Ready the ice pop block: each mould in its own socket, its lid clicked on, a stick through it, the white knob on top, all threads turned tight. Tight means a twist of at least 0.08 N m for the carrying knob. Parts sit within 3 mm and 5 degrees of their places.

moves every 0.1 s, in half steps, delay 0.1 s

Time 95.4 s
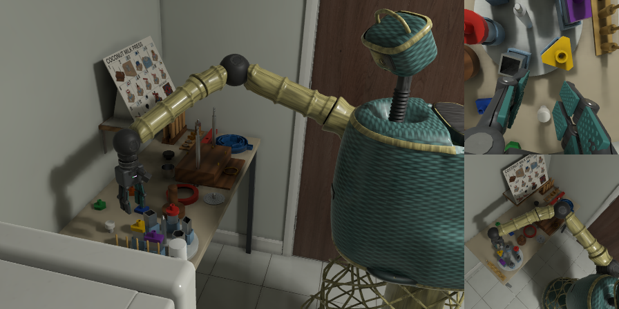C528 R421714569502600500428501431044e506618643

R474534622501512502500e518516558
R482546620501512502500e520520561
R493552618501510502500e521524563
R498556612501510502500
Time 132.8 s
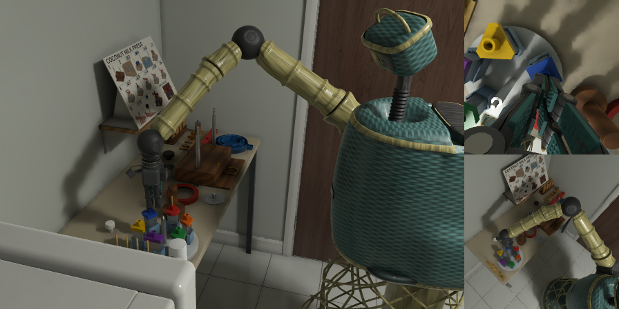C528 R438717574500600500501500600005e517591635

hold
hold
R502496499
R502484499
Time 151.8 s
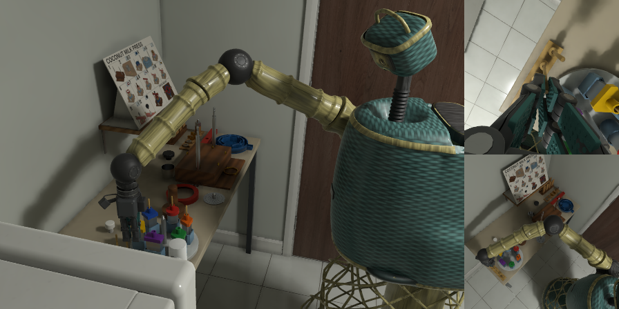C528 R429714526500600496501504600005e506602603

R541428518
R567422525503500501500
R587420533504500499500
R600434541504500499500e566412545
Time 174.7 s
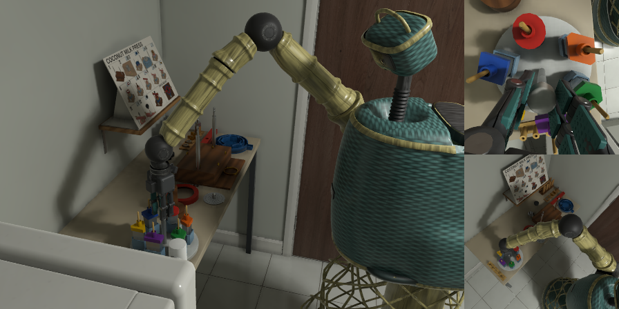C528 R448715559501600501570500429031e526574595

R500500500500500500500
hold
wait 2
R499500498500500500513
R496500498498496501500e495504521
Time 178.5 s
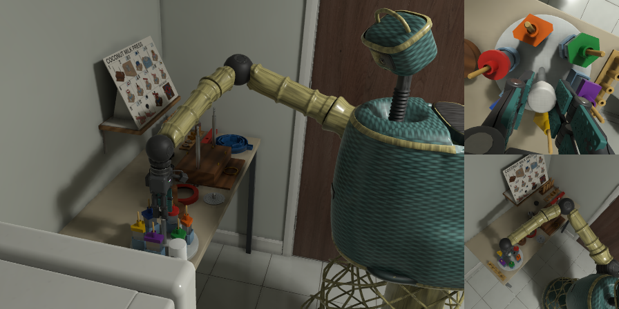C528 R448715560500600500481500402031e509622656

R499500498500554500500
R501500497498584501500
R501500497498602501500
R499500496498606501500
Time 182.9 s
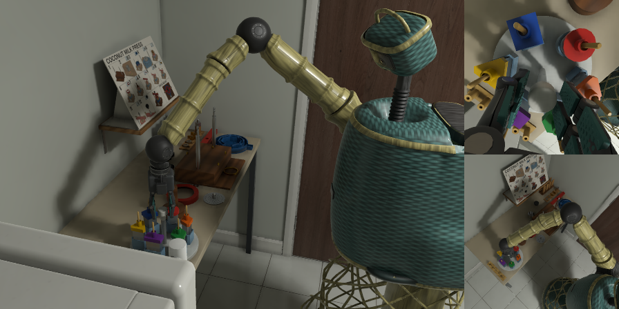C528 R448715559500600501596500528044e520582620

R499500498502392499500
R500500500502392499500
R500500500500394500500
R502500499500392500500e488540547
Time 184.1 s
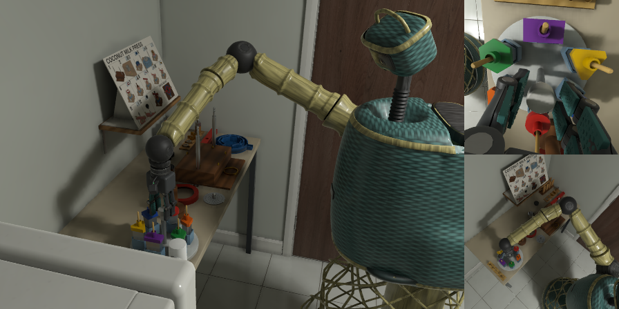C528 R448715559500600500408500538044e512609649

R500500500502398499500
R500500500500398500500
R501500497500398500500
R500500500502398499500
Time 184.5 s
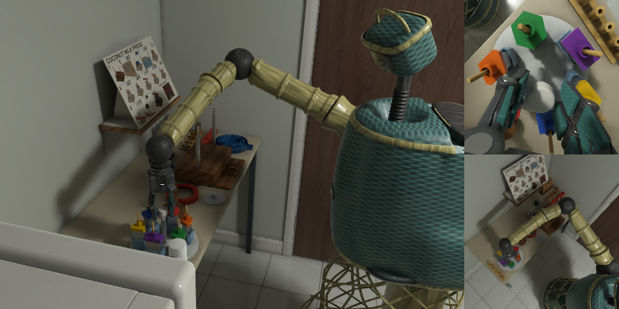C528 R448715559500600500408500462044e510616653

R500500500502398499500
R500500500500396500500
R502500499500408500500
R502500499501428502500
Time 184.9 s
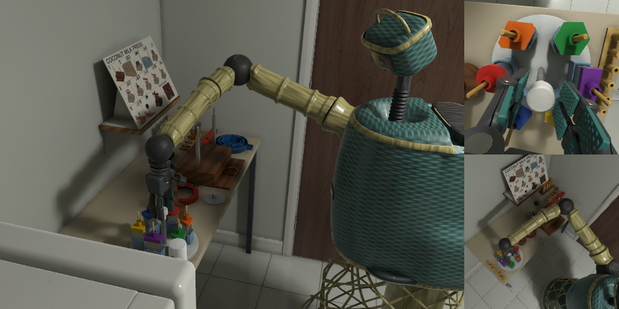C528 R448715560500600500462501407044e509623656

R501500497501456502484
R499500498500482500500
R500500500500506500500
R501500497500526500500
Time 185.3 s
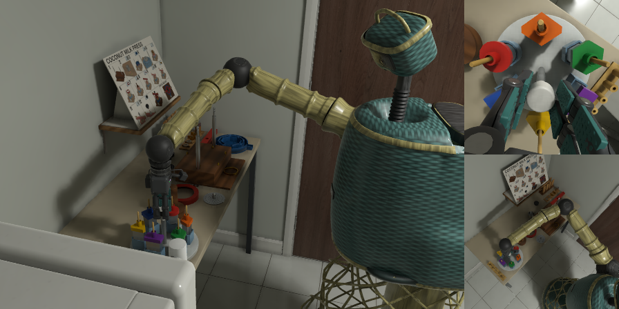C528 R448715560500600501498501400032e509625657

R501500497500550500500
R501500497498580501500
R501500497498598501500
R501500497497602499500
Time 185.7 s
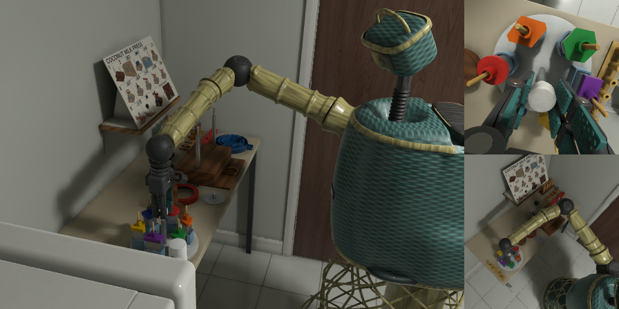C528 R448715560500600501461501408032e509622656

R501500497497604499500
R501500497498604501500
R501500497500604500500e505464479
R501500497500604500500
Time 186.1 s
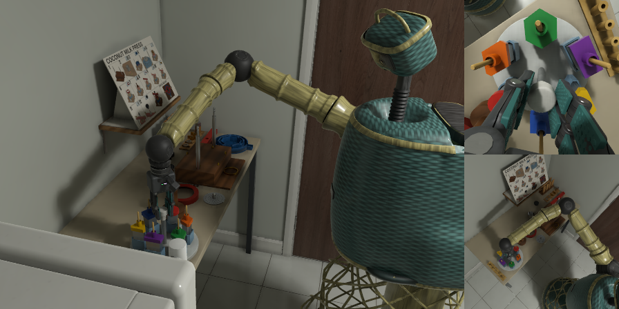C528 R448715560500600501407500462032e510617654

R498500497498602501500
R499500498498602501500
R499500498498606501500
R499500498500606500500
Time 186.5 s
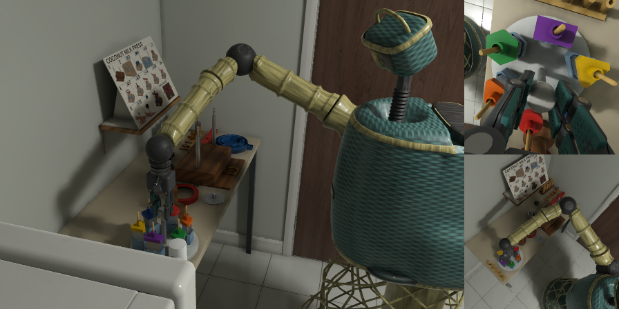C528 R448715560500600500408500540031e511609649

R499500498500608500500
R499500498500606500500e509456463
R499500498501608502500
R501500497501608502500
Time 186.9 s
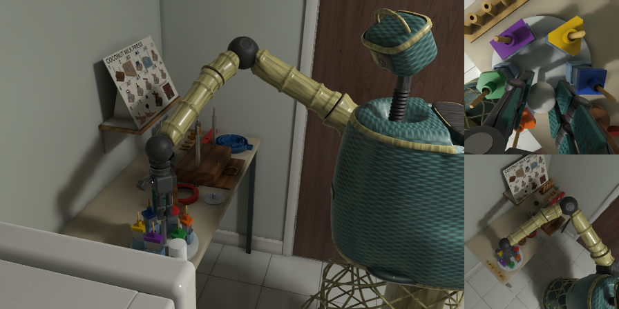C528 R448716560501600500466500594031e513601643

R499500498501608502500
R499498498498608501500
R499498498498608501500e515454447
R499500498500608500500
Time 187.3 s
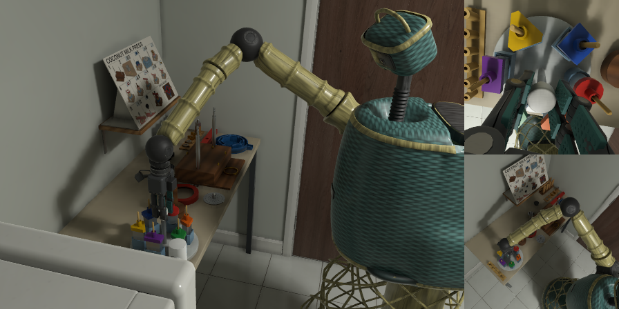C528 R448716560500600500546500589031e516592634

R499500498501608502500
R499498498501608502500
R499498498500608500500
R499500498500608500500
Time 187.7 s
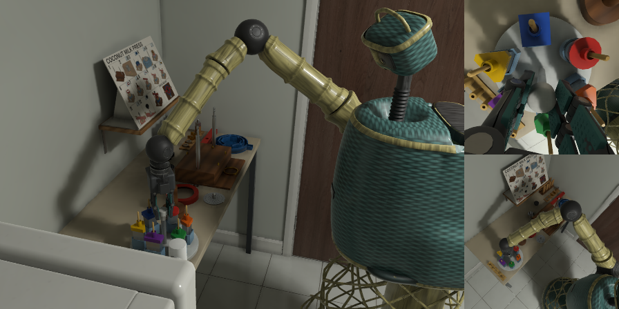C528 R448716560500600500597500526031e519583621

R499498498501604502500e521466421
R499498498501586502500
R499498498501560502500
R499498498500532500500
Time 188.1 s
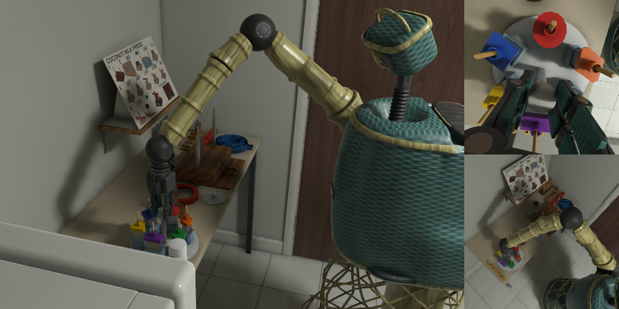C528 R448716560500600500588500453031e523576607

R499498498500510500500
hold
hold
R499498498500498500513
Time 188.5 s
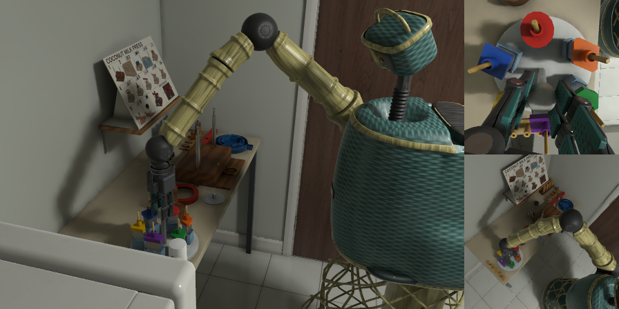C528 R448716560500600501580500440031e524575604

R499498498500494500500
R499500498500484500500
R502500499500468500500
R502500499500440500500
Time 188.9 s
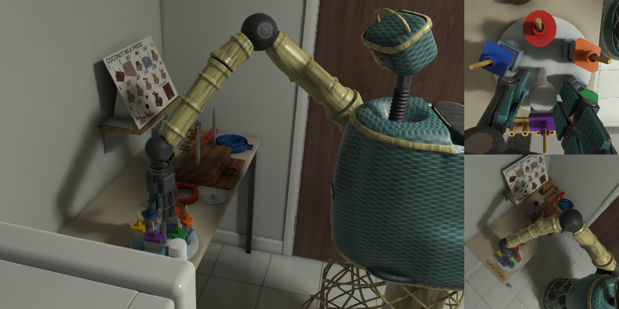C528 R447715559500600501583500445044e524576605

R500500500500414500500
R500500500500404500500e484528559
R500500500500402500500
R502500499502402499500
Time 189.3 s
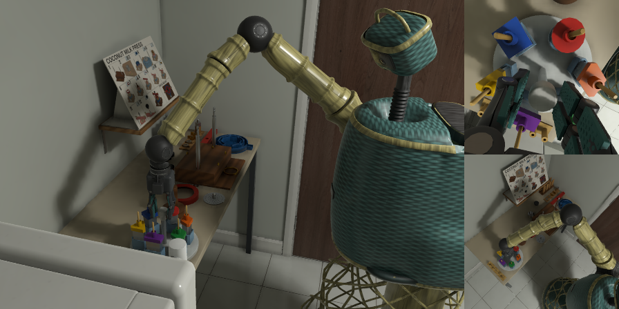C528 R447715559500600500600500500044e521580616

R500500500500402500500
R500502500500402500500
R500500500500400500500
R500498500500402500500e489534544
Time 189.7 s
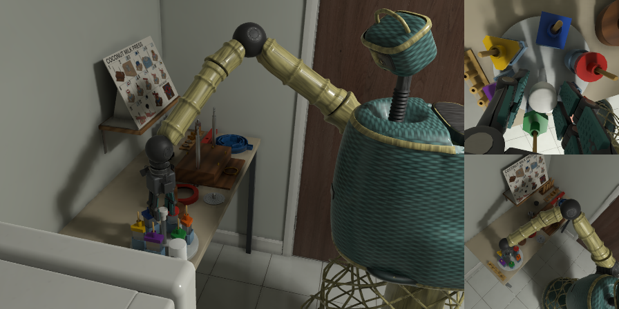C528 R448716559500600500573500569044e517588629

R500500500502402499500
R502500499502402499500
R502502499500402500500
R500500500500402500500
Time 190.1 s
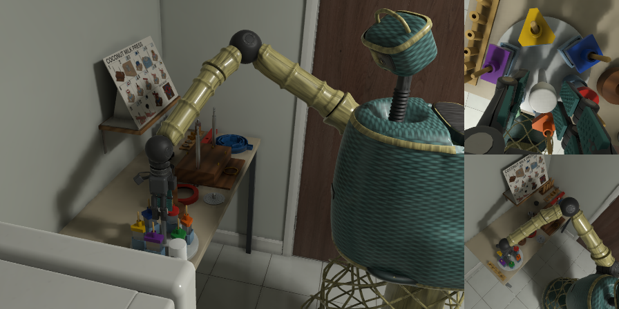C528 R448715559500600501506499600044e514597638

R500500500500404500500
R500500500500422500500
R500500500500446500484
R501500497500472500500
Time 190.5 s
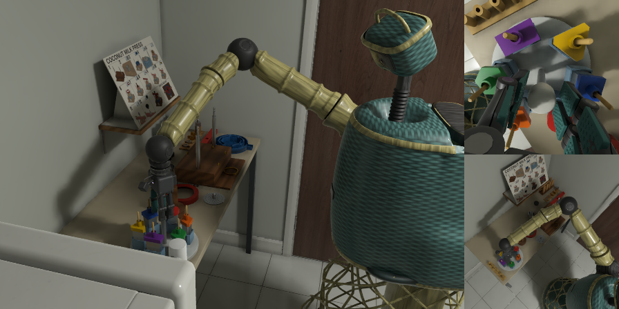C528 R447715559500600501441500581044e512605646

R502500499500496500500
R502500499500516500500
R502500499500532500500
R502500499500558500500
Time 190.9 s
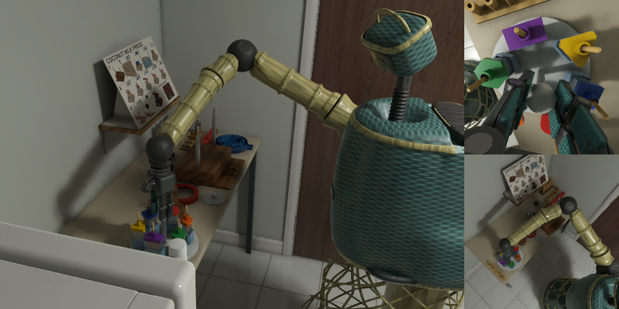C528 R447715559500600500435500576032e512606646

R502500499500582500500e507464471
R502500499500592500500
R501500497500592500500
R502500496500592500500
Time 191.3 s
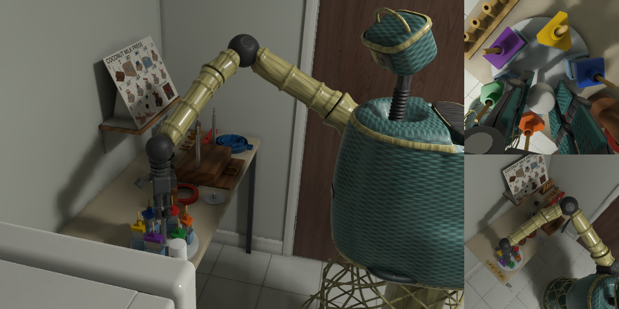C528 R447716560500600501485499599032e513599641

R502500496498594501500e514460459
R502500496498594501500
R502500496500590500500
R501500497499582498500
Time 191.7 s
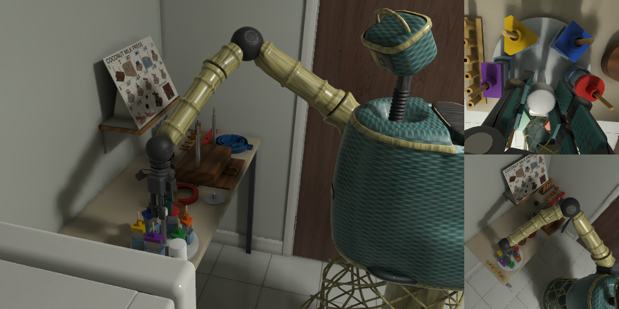C528 R448716560500600501553500585032e516591633

R499498496497570499500
R499498496498560501500
R499498496501552502500e510474462
R499498496501546502500
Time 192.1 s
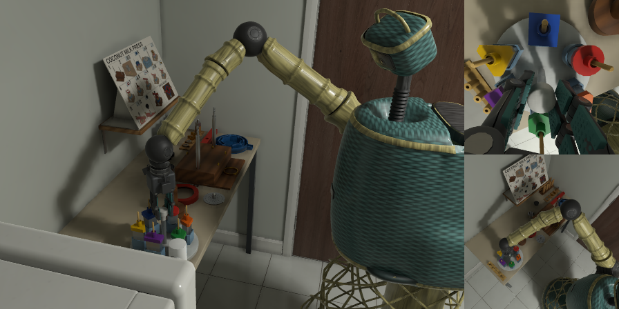C528 R448716560500600500589499545032e518586626

R499498496498540501500
R499498496498536501500
R498498497498532501500
R498500497500530500500
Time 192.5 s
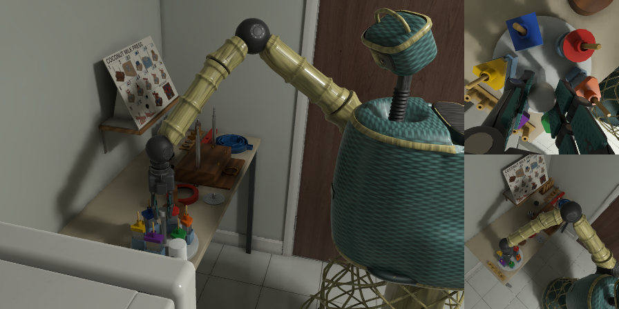C528 R448716560500600501599500515032e520582620

R498500497500528500500
R498500497498518501500
hold
hold
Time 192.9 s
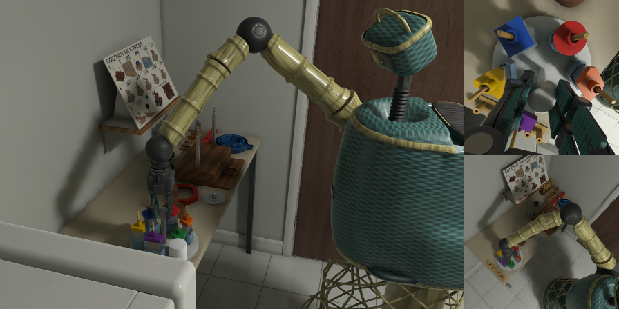C528 R448716560500600501600500497032e520581617

R500500500500500500500
hold
hold
hold
R499500498500500500516
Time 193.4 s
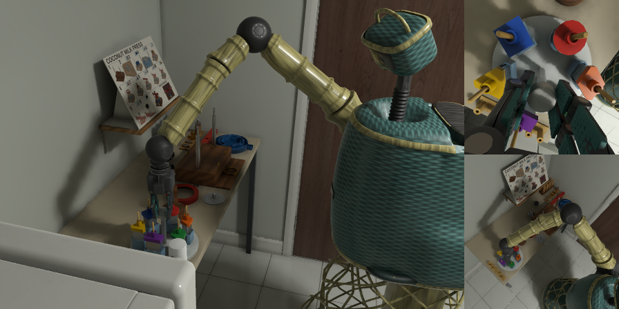C528 R448716560500600500600500496031e520581617

hold
hold
hold
hold
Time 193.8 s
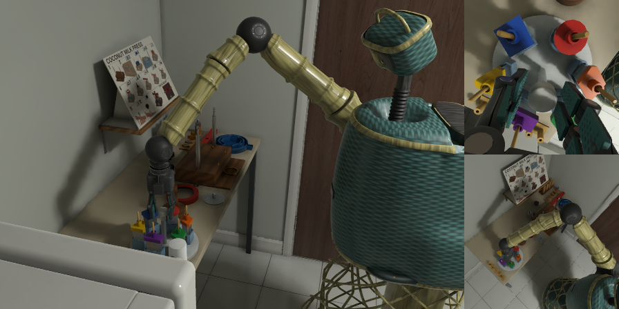C528 R448716559500600500600500496048e520581617

R500486500
R501470497500500500523
R501440497
R502410499
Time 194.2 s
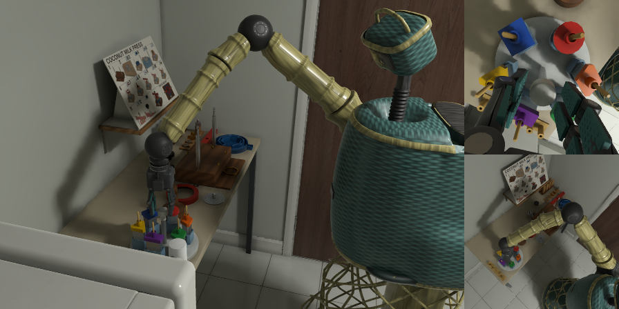C528 R448711559500600500600500496054e522579617

R502396499e533468538
R502396499e529476543
R498420501500500500500e523480528
R498450501
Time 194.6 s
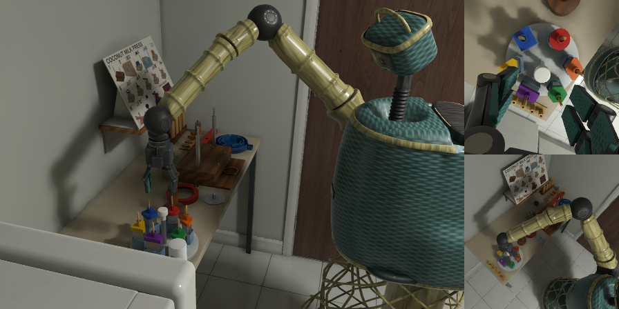C528 R448689559500600500600500496071e529572624

R501476497
R501492497
R500500500
hold
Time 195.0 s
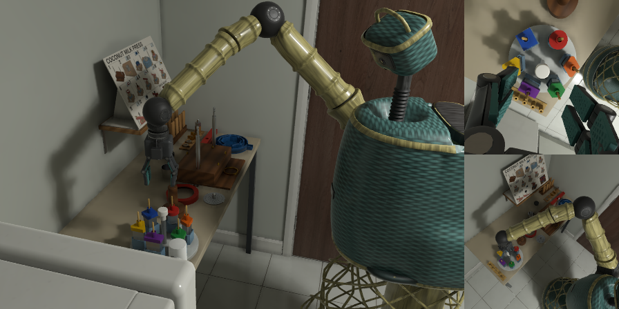C528 R448684559500600500600500496071e531570625

hold
hold
hold
hold
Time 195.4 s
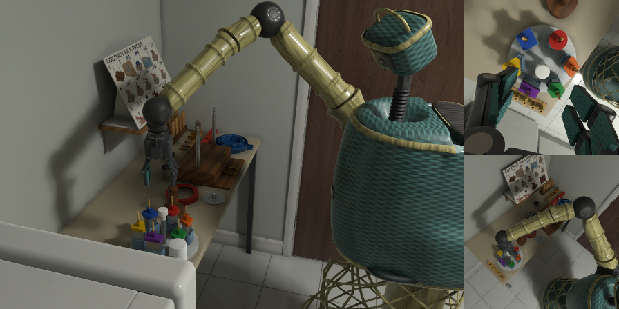C528 R448684559500600500600500496071e531570625

hold
hold
hold
hold
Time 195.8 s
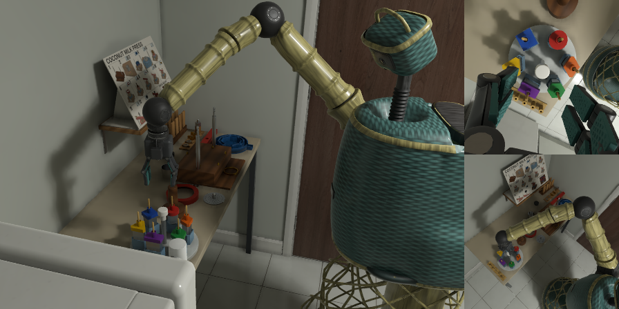C528 R448684559500600500600500496071e531570625

done
